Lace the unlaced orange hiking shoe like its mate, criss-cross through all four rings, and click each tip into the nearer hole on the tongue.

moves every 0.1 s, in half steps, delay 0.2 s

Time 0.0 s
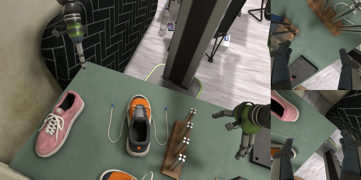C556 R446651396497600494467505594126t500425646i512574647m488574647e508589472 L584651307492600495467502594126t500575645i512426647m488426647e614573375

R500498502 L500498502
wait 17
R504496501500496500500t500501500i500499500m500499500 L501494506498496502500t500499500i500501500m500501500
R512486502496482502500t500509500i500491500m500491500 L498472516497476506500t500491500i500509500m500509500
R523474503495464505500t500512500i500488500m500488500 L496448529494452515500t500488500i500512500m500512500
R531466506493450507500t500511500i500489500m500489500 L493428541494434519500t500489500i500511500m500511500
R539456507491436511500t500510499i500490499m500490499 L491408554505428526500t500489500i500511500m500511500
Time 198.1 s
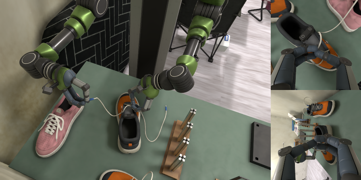C556 R464644331569548446443582500000t500493630i512505630m488506630e461612432 L504670342448579466440495580000t500505630i512496631m488496632e578613424

R478478485500488500500 Lt500508501i500492501m500492500
R478476485500488500500 Lt500505500i500491501
R478476483500488500500 Li500493502m500497500
R478476485500488500500 Li500494502
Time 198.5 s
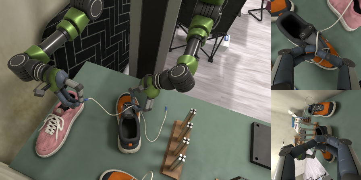C556 R460641328573549452443582496000t500493630i512505630m488507631e456611426 L505670342449579467440495580005t500512630i512491630m488489631e578613425

R478478485500488500500
R478478485498488500500
R485484490 Li500496502
hold
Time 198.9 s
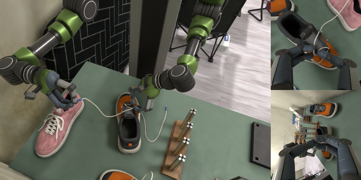C556 R456637325576549457443582492000t500493630i512505630m488507631e452609419 L505670342449579466440495580008t500513629i512488630m488488631e578613425

R500496500500498502500 L502502502
Li500496503
hold
hold
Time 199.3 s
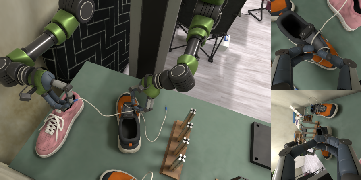C556 R454635324577549459443582490000t500493630i512505630m488507631e449607416 L505670342449579466440495580008t500513629i512488630m488488631e578613425

Li500497503
hold
R502500500
hold
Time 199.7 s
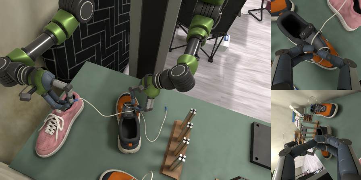C556 R454635324577549459443581490000t500493630i512505630m488507631e449607416 L505670343449579466440495580008t500513629i512487630m488488631e578613426

Li500497503
R502498500
hold
hold
R504490503 Lt500504500i500493502m500497500
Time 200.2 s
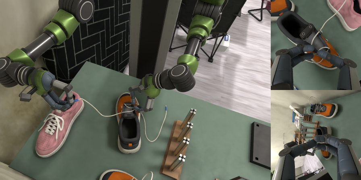C556 R454635324577549459443581490000t500493630i512505630m488507631e449607416 L505670343449579466440495580008t500513629i512488631m488488631e578613426

R509480505500502500500 L500500502
R511472509500504500500 L502488502t500503500i500492502
R513470510 L504474503i500492503
R513468508500504500500 L506462503
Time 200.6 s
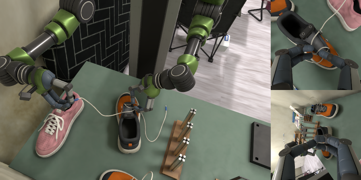C556 R455634324577549459443581490000t500493630i512505630m488507631e449608416 L505670343449579466440495580013t500516629i512486631m488485631e578613426

R511468509 L503454506i500500499
R511470509500504498500 L493440505502498504500i500504498
R511470509 L480422505505496507500
R511470509500504500500 L472408502507492509500
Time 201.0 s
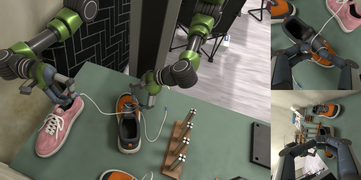C556 R457629325576549457442581492000t500493630i512505630m488507631e452609420 L506664343449579467440495580017t500517629i512480632m488485631e579613427

R511470509500504500500 L466402500509492509500
R511470509 L462400501509492509500
R511470507498504498500 L460402499511492511500
R509480507 L455404496511492511500
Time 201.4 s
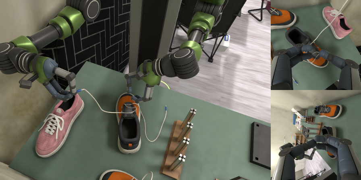C556 R458624327575549455442581493000t500493630i512505630m488507631e454610422 L501648343447578468437488577015t500517629i512484631m488485631e579613426

R507488505 L453408492511492511500
R502496504500500500500 L448416490509492511500
L446420487509492511500
L443424483509492511500
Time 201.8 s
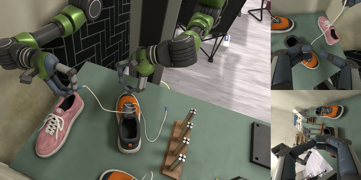C556 R460621327574548454443582493000t500493630i512505630m488507631e455611424 L493632342444577470434480572015t500517629i512484631m488485631e576613421

L443426479511492509500
L441434479511492509500
R502498502 L441444479511492511500
L445466483511492511500
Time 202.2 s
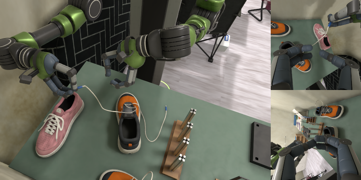C556 R460621327574549454443582494000t500493630i512505630m488507631e455611424 L483620339441576472432472568015t500517629i512484631m488485631e571613412

L452486486511492511500
L454504488511494509500
L458512489509494509500
L471510492
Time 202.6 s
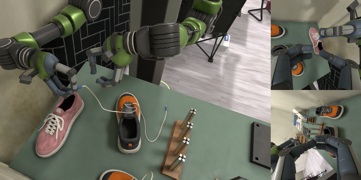C556 R460621327574549454443582494000t500493630i512505630m488507631e455611424 L473614336438574475431463562015t500517629i512484631m488485631e566612405

L486506498502496504500
hold
hold
hold
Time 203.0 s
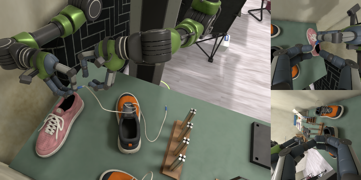C556 R460621327574549454443582494000t500493630i512505630m488507631e455611424 L468616334437573476430459559015t500517629i512484631m488485631e564611403

hold
hold
L492510497502500498500
L483518494503498494500
L479522493
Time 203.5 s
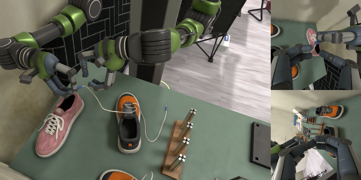C556 R460621327574549454443582494000t500493630i512505630m488507631e455611424 L468616334437573476430459559015t500517629i512484631m488485631e564611403

L481520494501498496500
L485520496
L488516498
L494510499
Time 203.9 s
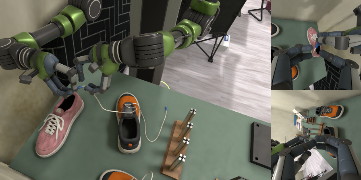C556 R460621327574549454443582494000t500493630i512505630m488507631e455611424 L464620333439576476428460557015t500517629i512484631m488485631e562611401

hold
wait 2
L502496500
L500496500
L500496500
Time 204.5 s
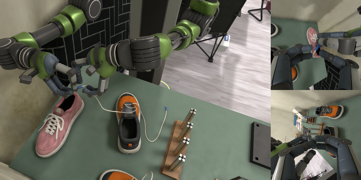C556 R460621327574549454443582494000t500493630i512505630m488507631e455611424 L463622332439576476428460557015t500517629i512484631m488485631e561611401

hold
hold
L502498502t500496500i500505500m500504500
Lt500495500m500505500
Lt500495500i500506500m500505500
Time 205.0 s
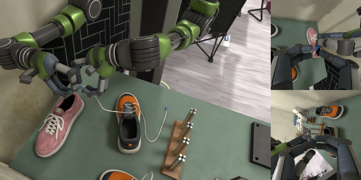C556 R460621327574549454443582494000t500493630i512505630m488507631e455611424 L463622332439576476428460557015t500517629i512484631m488485631e561610401

Lt500495500i500506499m500505500
Lt500495500i500506499m500505500
Lt500495500i500505500m500505500
Lt500495500i500505500m500505500
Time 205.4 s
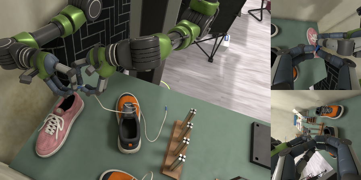C556 R460621327574549454443582494000t500493630i512505630m488507631e455611424 L463621332439576476428460557004t500511629i512490631m488490631e561610401

Lt500501500i500500499m500505500
Li500500499m500506499
Lt500499499i500502499m500504499
Lt500492496i500506498m500503497
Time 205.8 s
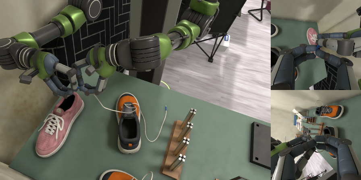C556 R460621327574549454443582494000t500493630i512505630m488507631e455611424 L463621332439576476428460557000t500508630i512493632m488494632e561610401

Lt500493497i500504498
Li500504498
Lt500495497i500505497
Lt500494497m500504498
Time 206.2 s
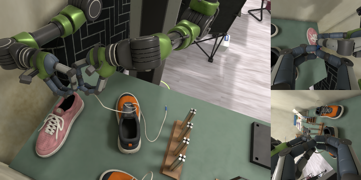C556 R460621327574549454443582494000t500493630i512505630m488507630e455611424 L463621332439576476428460557000t500507630i512493631m488496631e561610401

Lt500494496i500506496
Lt500493496
Li500507496m500505497
Rm500499499 Lt500492495
Rt500501500m500499500
Rt500499500i500501500m500501500
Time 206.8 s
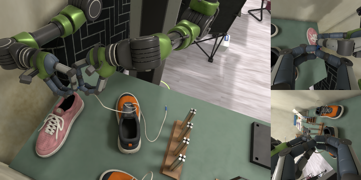C556 R460621327574549454443582494000t500493630i512505630m488507630e455611424 L463621332439576476428460557000t500507629i512493631m488495630e561610401

Rt500497500i500503500m500503500 Li500508495m500506496
Rt500496500i500505500m500504500 Lt500492494
Rt500493500i500507500m500507500 Lt500491494
Rt500494500i500506501 Li500509495
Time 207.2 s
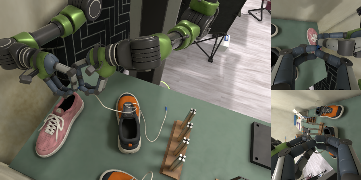C556 R460621327574549454443582494000t500491630i512507630m488508630e455611424 L463621332439576476428460557000t500507629i512493631m488496630e561610401

Ri500505501m500504500
Lm500507496
Lt500490493i500510494
hold
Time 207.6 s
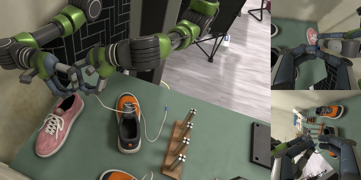C556 R460621327574549454443582494012t500485630i512513630m488514631e455611424 L463621332439576476428460557000t500506629i512492632m488496630e561610401

hold
Lm500507496
Lt500489493
R498498502 Lt500489492i500511493
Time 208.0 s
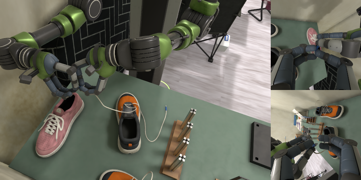C556 R460621327574549454443582494013t500485630i512514630m488514631e455611424 L463621332439576476428460557000t500506629i512492632m488496630e561610401

R486494502
R476492505502500500500 Li500512493m500508496
R471496512506500499500 Lm500508495
R477506523516500500500 Lt500488491i500512492
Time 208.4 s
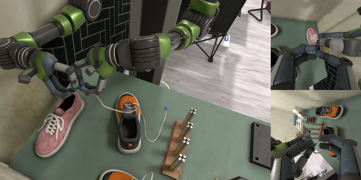C556 R458620327574549454443582494013t500485630i512514630m488515631e455610424 L463621332439576476428460557000t500506629i512492632m488497630e561610401

R489524542532500498500 Lm500508495
R499538559544500498500 Lt500488491i500513491
R505548568552502497500
R509550567554502499500 L502496502t500487491
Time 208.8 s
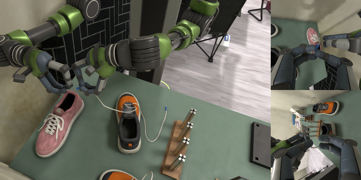C556 R454622332575553460444583503013t500485630i512514630m488515631e454610424 L463621332439576476428460557000t500506628i512492632m488497629e561610401

R514554561555504501500 L498490502m500509495
R520554550555504503500 L494486501t500487491i500514491
R527556539555506507500 L492482499m500509494
R532556528556506509500 L492482499t500487490i500515490
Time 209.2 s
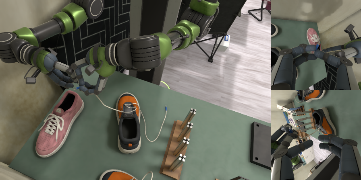C556 R456632343575562477444578530013t500485630i512514630m488515631e457612429 L463621332439576476428460557000t500505628i512492632m488497629e561610400

R537556521554508509500 L494482501
R540558517554508511500 L494484501
R542558515552510514500 Lm500509494
R542558515553510517500
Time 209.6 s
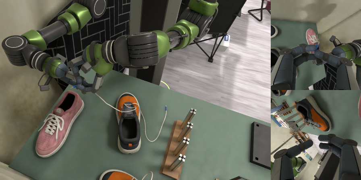C556 R461642348572570497443561555013t500485630i512514630m488515631e459612431 L461618332439576476428460557000t500505627i512492633m488497629e559610399

R542558515551510520500
R538550513542508517500
R525532509528506513500
hold
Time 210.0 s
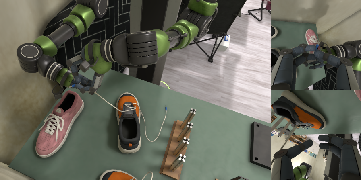C556 R468652351565574516442535574013t500485630i512514630m488515631e461612432 L460617332439576476428460557000t500505627i512492633m488497629e559610398

hold
hold
hold
hold
L516508500481522492500
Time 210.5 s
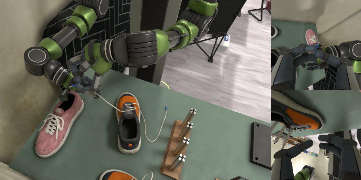C556 R470655352563575521443526578013t500485630i512514630m488515631e462612432 L460617332439576476428460557000t500505627i512492633m488497629e559610398

L530518498462542487500
L540524497449558482500
L542526497445564481500
L542528499443566481500
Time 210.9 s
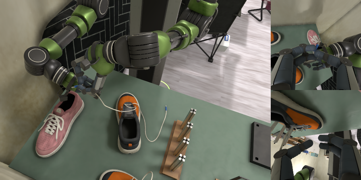C556 R470655352563575521442526577013t500485630i512514630m488515631e462612432 L463619331439575475436472571000t500505627i512492633m488497629e559609398

L542528497443564479500
L542528497443564479500
L540526497443562479500
L542528499441560479500
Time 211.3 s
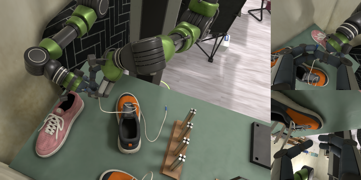C556 R470655351563575521442526577013t500485630i512514630m488515631e462612432 L470624330437573473467506594000t500505627i512492633m488498629e559609396

L542528499437558480500
L542528499435556480500
L542528499435556480500
L540528499437560478500
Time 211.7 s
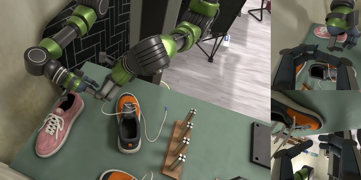C556 R470655351563575521442526577013t500485630i512514630m488515631e462612432 L477629329435570469503542590000t500504627i512492633m488498629e560609397

L540530499440562471500
L538530499444562469500
L536532499445560467500
L534534500444560469500
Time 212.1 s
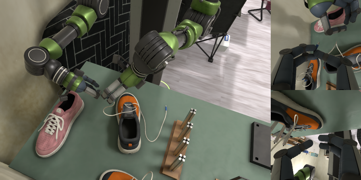C556 R470655352563575521442526577013t500485630i512514630m488515631e462612432 L483633329433567467534567566000t500504627i512492633m488497629e563611402

L533534502442560471500
L531536504440558471500
L531538504438558474500
L529540504436556474500
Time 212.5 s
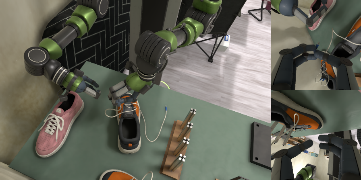C556 R470655351563575521442526577013t500485630i512514630m488515631e462612432 L489640328434568469566573518000t500504627i512492633m488497629e566612407

L527542505436556474500
L525542507436556474500
L523542507440554473500
L519540506455540482500
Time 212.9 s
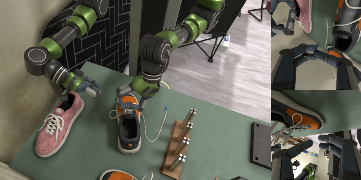C556 R470655352563575521442526577013t500485630i512514630m488515631e462612432 L493646328433566467574562475000t500504626i512491633m488497629e573613416

L513540504474522489500
L506538503
L502536502496502499500
L500524502
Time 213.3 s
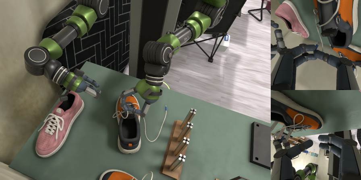C556 R470655352562575521442526577013t500485630i512514630m488515631e462612431 L497654329432565466570541441000t500504626i512491633m488498629e579613423

L500512502
hold
hold
hold
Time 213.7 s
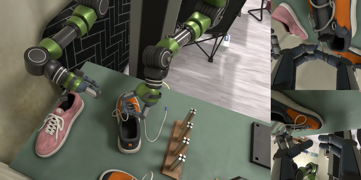C556 R470655351563575521442526577013t500485630i512514630m488515631e462612431 L497658329433565465569540440000t500504626i512491633m488498629e580613424

hold
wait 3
L502498502498500502500
L504500501489504507500
L506504501481506512500
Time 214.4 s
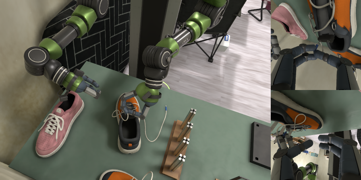C556 R470655351563575521442526577013t500485630i512514630m488515631e462612431 L497658329433565465569540440000t500504626i512491633m488498629e580613424

L504504501483506512500
L502502504
hold
hold
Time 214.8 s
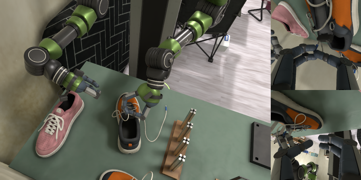C556 R470655351563575521442526577013t500485630i512514630m488515631e462612431 L497659329428559462566539435000t500504626i512491633m488498629e582613426

hold
L500502502
L500506502498500498500
L500508502
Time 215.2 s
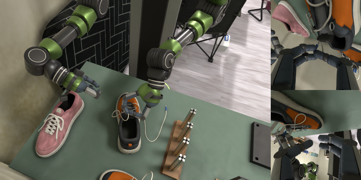C556 R470655351563575521442526577013t500485630i512514630m488515631e462612431 L497659329427557462565539435000t500504626i512491633m488498629e582613427

L500508502
L502508502502498502500
L502510502
L504512499504496501500
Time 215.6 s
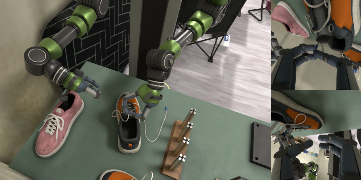C556 R470655351562575521442526577013t500485630i512514630m488515631e462612431 L497660329428557462565538434000t500504626i512491633m488498629e582613427

L504512499506496501500
L504512499
hold
L502508502
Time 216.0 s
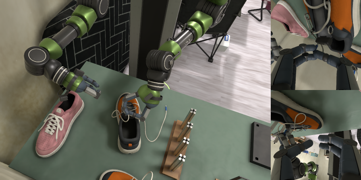C556 R470655352562575521442526577013t500485630i512514630m488515631e462612431 L497661329428557461566540436000t500503625i512491633m488498628e582613426

L502506502500500500500
hold
hold
hold
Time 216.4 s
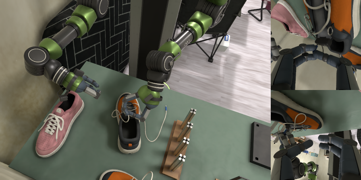C556 R470655352563575521442526577013t500485630i512514630m488515631e462612431 L497661329428557462566541437000t500503625i512491634m488497628e582613426

L504506503
L507506505
L507508505502498500500
L507510505
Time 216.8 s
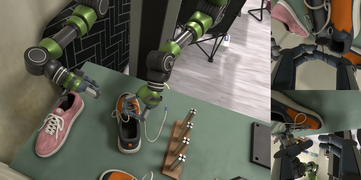C556 R470655352563575521442526577013t500485630i512514630m488515631e462612431 L497661329427557462566541437000t500502625i512491634m488497628e582613426

L506514503504498501500
L506516503504498501500
L506514501
hold
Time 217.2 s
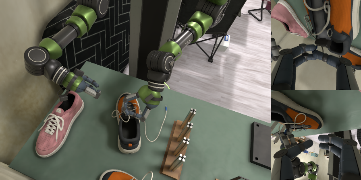C556 R470655352563575521442526577013t500485630i512514630m488515631e462612431 L497662329427557462566543438000t500502625i512491634m488497628e582613427

L506512501502498498500
hold
L504508501
hold
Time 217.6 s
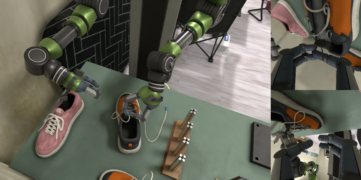C556 R470655352563575521442526577013t500485630i512514630m488515631e462612431 L498663329427557462566544439000t500502624i512491634m488497628e582613426

hold
hold
hold
hold
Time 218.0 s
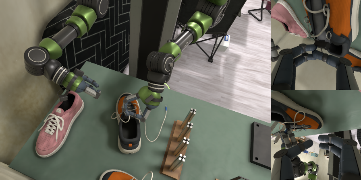C556 R470655352563575521442526577013t500485630i512514630m488515631e462612431 L498663329428557462567544439000t500502624i512491634m488497628e582613426

hold
L504506501
L502508502
hold
L502510502
hold
Lt500491495
hold
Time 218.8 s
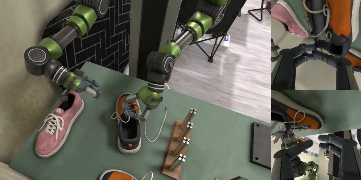C556 R470655352563575521442526577013t500485630i512514630m488515631e462612431 L498663329427557461567544439000t500501624i512491634m488497628e582613426

hold
L502506500
L502502500
L500498500
L500494500
hold
